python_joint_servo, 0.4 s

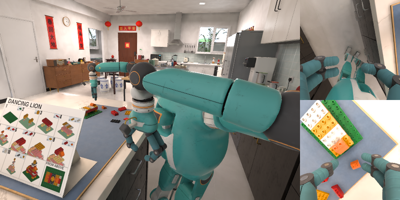R joints 78 105 -76 70 -72 88 -106, 363 -660 120, -1 -1 -100, -2 -100 1, 45, tips 0 -32 146, 12 31 146, -12 31 147. L joints 110 85 -73 124 -63 94 0, 344 239 202, -1 0 -100, 45 -89 0, 38, tips 0 28 130, 12 -27 130, -12 -27 130. Torso joints 477. Base. Camera 506 598 502, -43 -85 -31, -90 44 4
right.servo_j([1.359, 1.834, -1.332, 1.222, -1.264, 1.532, -1.842])
right.gripper.move(0.045)
right.move_thumb(0.000, -0.032, 0.146)
right.move_index(0.012, 0.031, 0.146)
right.move_middle(-0.012, 0.031, 0.147)
left.servo_j([1.915, 1.485, -1.280, 2.156, -1.101, 1.648, 0.009])
left.gripper.move(0.038)
left.move_thumb(0.000, 0.028, 0.130)
left.move_index(0.012, -0.027, 0.130)
left.move_middle(-0.012, -0.027, 0.130)
torso.move(0.477)
base.move(0.000, 0.000, 0.000)

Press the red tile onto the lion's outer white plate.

right.servo_j([1.358, 1.834, -1.332, 1.219, -1.263, 1.534, -1.822])
right.move_thumb(0.000, -0.031, 0.146)
right.move_index(0.012, 0.030, 0.146)
left.gripper.move(0.042)
left.move_thumb(0.000, 0.030, 0.130)
left.move_index(0.012, -0.029, 0.130)
left.move_middle(-0.012, -0.029, 0.130)
base.move(0.000, 0.000, -0.001)
